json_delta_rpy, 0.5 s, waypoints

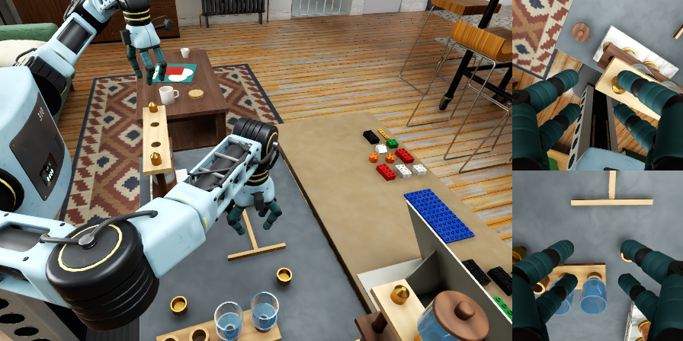R 517 -176 191, -1 0 -100, 100 1 -1, 41, tips 19 -28 131, 19 29 131, -19 29 131, -19 -28 131. L 336 242 360, 0 1 -100, 50 -87 -1, 33, tips 18 25 131, 19 -25 131, -19 -24 131, -19 24 131. Base. Camera 405 -601 731, 20 72 -67, 97 -25 2

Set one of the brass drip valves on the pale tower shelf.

{"right": {"position": {"x": 63.3, "y": -58.9, "z": -96.7}, "rotation": {"roll": -0.1, "pitch": -0.8, "yaw": -0.4}, "thumb": {"thumb_x": 0.0, "thumb_y": -0.2, "thumb_z": 0.0}, "index": {"index_x": 0.0, "index_y": 0.0, "index_z": -0.6}, "middle": {"middle_x": 0.0, "middle_y": 0.1, "middle_z": -0.6}, "ring": {"ring_x": 0.0, "ring_y": -1.0, "ring_z": -0.6}}, "left": {"position": {"x": 40.7, "y": 105.1, "z": -65.9}, "rotation": {"roll": -0.3, "pitch": -0.1, "yaw": -0.1}, "thumb": {"thumb_x": 0.0, "thumb_y": 0.1, "thumb_z": 0.0}, "index": {"index_x": 0.0, "index_y": -0.4, "index_z": 0.0}, "middle": {"middle_x": 0.0, "middle_y": 0.1, "middle_z": -0.1}, "ring": {"ring_x": 0.0, "ring_y": 0.0, "ring_z": -0.1}}}
